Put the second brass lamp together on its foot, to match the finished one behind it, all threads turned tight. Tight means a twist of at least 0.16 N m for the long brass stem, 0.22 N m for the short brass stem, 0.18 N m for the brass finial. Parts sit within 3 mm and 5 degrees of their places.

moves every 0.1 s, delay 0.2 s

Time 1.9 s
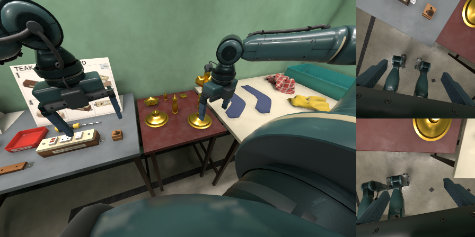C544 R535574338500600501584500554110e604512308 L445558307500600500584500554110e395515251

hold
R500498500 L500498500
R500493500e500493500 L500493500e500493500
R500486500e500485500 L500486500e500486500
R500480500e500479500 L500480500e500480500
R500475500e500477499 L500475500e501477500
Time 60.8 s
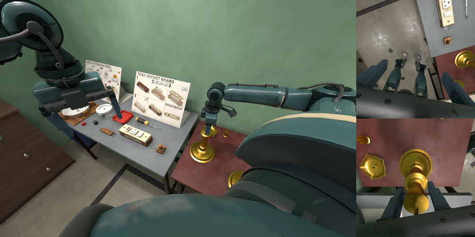C543 R537616354499600501476501403048e601548317 L444560309500600500584500554110e394516253

R500500500500475500500
R500500500500454500500
R501500500500444499500
R500500500500442499500
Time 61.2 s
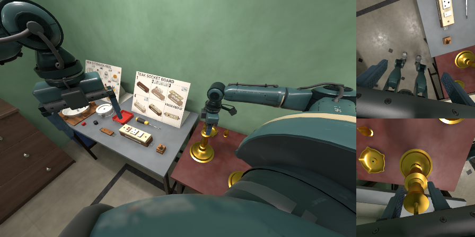C543 R537616354499600501499501400048e601548317 L444560309500600500584500554110e394516253

R500500500500442500500
R500500500500442500500
R500500500500443500500
R500500500500442500500
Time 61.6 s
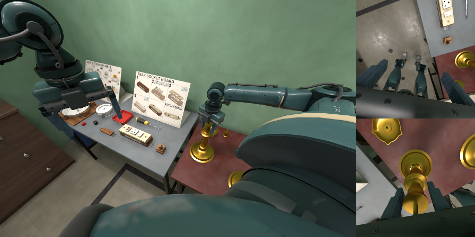C543 R537616354500600501573501432048e601549317 L444560309500600500584500554110e394516253

R500500500500442500500
R500500500500442500500
R500500500500442500500
R500500500500442500500
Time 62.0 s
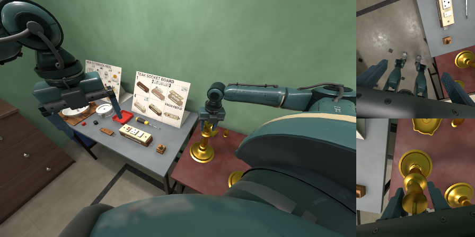C543 R537616354500600501600500509048e601549317 L444560309500600500584500554110e394516253

R500500500500442500500
R500500500500443500500
R499500500500443500500
R499500500500442500500
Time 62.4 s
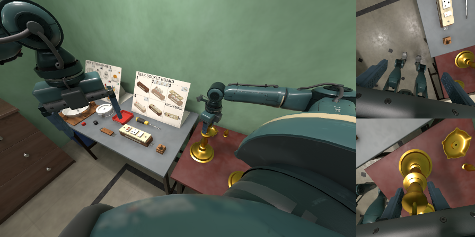C543 R537616354499600501560500580048e601549316 L444560309500600500584500554110e394516253

R500500500500442500500e500496501
R500500500501442500500
R500500500501442500500
R500500500500442499500
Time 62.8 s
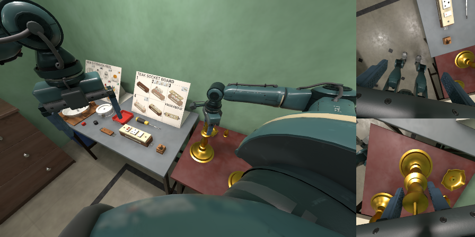C543 R537616354499600501471499596048e601548317 L444560309500600500584500554110e394516253

R500500500500442500500
R500500500500442500500
R500500499500443500500
R500500500500448500500
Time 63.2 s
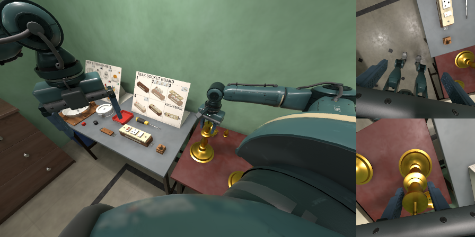C543 R537616354499600501415499552048e601548317 L444560309500600500584500554110e394516253

R500500500500467500500
hold
hold
R500500500500500500476
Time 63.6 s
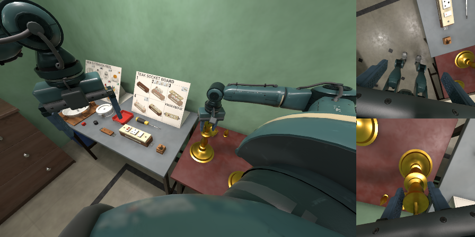C543 R537616354500600500400500495048e601548317 L444560309500600500584500554110e394516253

hold
hold
hold
R500500500500501500500
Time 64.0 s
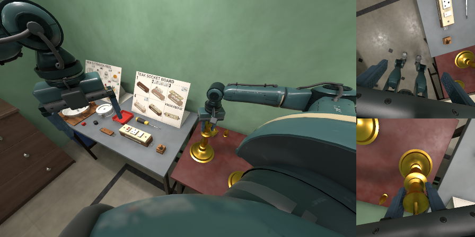C543 R537616354500600501400500494038e601548317 L444560309500600500584500554110e394516253

R500500500500515500500
R500500500500537500500
R500500500500552500500
R500500500500557500500
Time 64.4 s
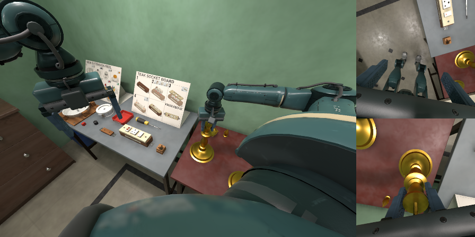C543 R537616354500600501400500509037e601548317 L444560309500600500584500554110e394516253

R500500500500558500500
R500500500500558500500
R500500500500558500500
R500500500500558500500
